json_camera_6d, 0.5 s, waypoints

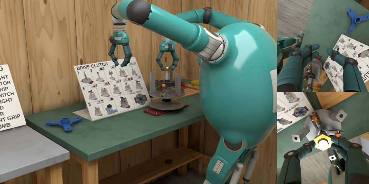R 156 -134 1873, 2 96 27, 95 -10 30, 38, tips 0 -28 145, 12 28 146, -12 28 146. L -84 -134 1597, 0 96 27, -88 -12 45, 19, tips 0 19 145, 12 -17 147, -12 -17 147. Base. Camera 604, -1 -96 -26
{"right": {"position": [0.156, -0.134, 1.873], "rotation": [-0.316, -0.250, 0.915, 0.949, -0.099, 0.301], "gripper": 0.038, "thumb": [0.000, -0.028, 0.145], "index": [0.012, 0.028, 0.146], "middle": [-0.012, 0.028, 0.146]}, "left": {"position": [-0.084, -0.134, 1.597], "rotation": [-0.466, 0.243, -0.851, -0.885, -0.124, 0.449], "gripper": 0.019, "thumb": [0.000, 0.019, 0.145], "index": [0.012, -0.017, 0.147], "middle": [-0.012, -0.017, 0.147]}, "base": [0.000, 0.000, 0.000]}

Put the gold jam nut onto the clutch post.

{"right": {"position": [0.156, -0.084, 1.887], "rotation": [-0.316, -0.250, 0.915, 0.949, -0.097, 0.301], "gripper": 0.024, "thumb": [0.000, -0.010, 0.139], "index": [0.012, 0.014, 0.142], "middle": [-0.012, 0.014, 0.143]}, "left": {"position": [-0.084, -0.134, 1.597], "rotation": [-0.466, 0.242, -0.851, -0.885, -0.124, 0.449], "gripper": 0.019, "thumb": [0.000, 0.019, 0.145], "index": [0.012, -0.017, 0.147], "middle": [-0.012, -0.018, 0.147]}, "base": [0.000, 0.000, 0.000]}
